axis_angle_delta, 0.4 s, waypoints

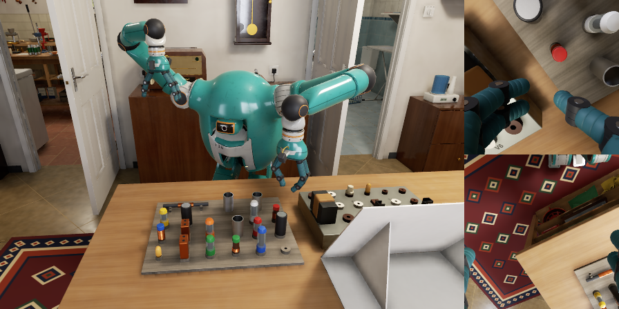R 301 -219 314, 0 0 -100, 0 100 0, 126, tips 0 -75 146, 12 74 147, -12 74 147. L 499 324 137, -1 1 -100, -24 -97 0, 23, tips 0 21 146, 12 -19 147, -12 -19 146. Base. Camera 1334 443 610, -86 -31 -41, -34 94 0

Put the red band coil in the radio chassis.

right position: 0.0 0.0 0.0; rotation: 0.93 0.38 0.00 0.1
left position: 2.5 -3.2 -2.6; rotation: -0.01 -0.57 0.83 1.1; gripper: 2.3; thumb: 0.0 0.0 0.0; index: 0.0 0.0 0.0; middle: 0.0 0.0 0.0
base: 0.0 0.0 0.0
